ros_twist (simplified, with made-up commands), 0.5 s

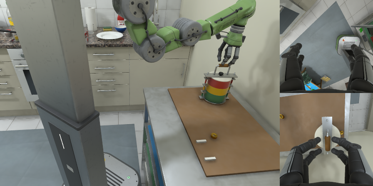R 519 -472 253, -4 6 -100, 82 58 0, 28, tips 18 -22 146, 18 22 146, -18 21 146, -18 -21 146. L 325 477 195, 0 0 -100, 0 -100 0, 126, tips 18 74 147, 18 -74 147, -18 -74 147, -18 74 147. Base. Camera -460 -579 629, 70 44 -56, 55 -83 3

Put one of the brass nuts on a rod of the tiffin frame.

right_twist: {linear: {x: -0.160, y: -0.116, z: 0.029}, angular: {x: -0.01, y: -0.06, z: 0.52}}
right_gripper: {position: 0.032}
right_thumb: {thumb_x: 0.000, thumb_y: -0.002, thumb_z: 0.002}
right_index: {index_x: 0.000, index_y: 0.002, index_z: 0.002}
right_middle: {middle_x: 0.000, middle_y: 0.002, middle_z: 0.002}
right_ring: {ring_x: 0.000, ring_y: -0.002, ring_z: 0.002}
left_twist: {linear: {x: 0.000, y: 0.000, z: 0.000}, angular: {x: 0.00, y: 0.00, z: 0.00}}
left_gripper: {position: 0.126}
left_thumb: {thumb_x: 0.000, thumb_y: 0.000, thumb_z: 0.000}
left_index: {index_x: 0.000, index_y: 0.000, index_z: 0.000}
left_middle: {middle_x: 0.000, middle_y: 0.000, middle_z: 0.000}
left_ring: {ring_x: 0.000, ring_y: 0.000, ring_z: 0.000}
cmd_vel: {linear: {x: 0.000, y: 0.000}, angular: {z: 0.000}}
